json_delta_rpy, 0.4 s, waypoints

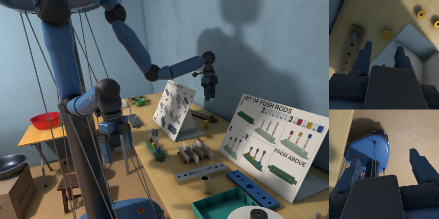R 341 -341 196, 0 0 -100, -22 -98 0, 94. L 536 351 197, 0 0 -100, -38 -93 0, 46. Base. Camera 781 -961 573, -36 88 -31, 93 34 -10

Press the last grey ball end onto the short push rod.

{"right": {"position": {"x": -0.3, "y": 0.9, "z": 0.5}, "rotation": {"roll": -0.1, "pitch": 0.0, "yaw": 0.0}}, "left": {"position": {"x": -8.0, "y": 69.5, "z": -18.0}, "rotation": {"roll": -0.1, "pitch": 0.0, "yaw": 0.0}}, "base": {"forward": 0.1, "left": -0.1, "turn_left": 0.0}}
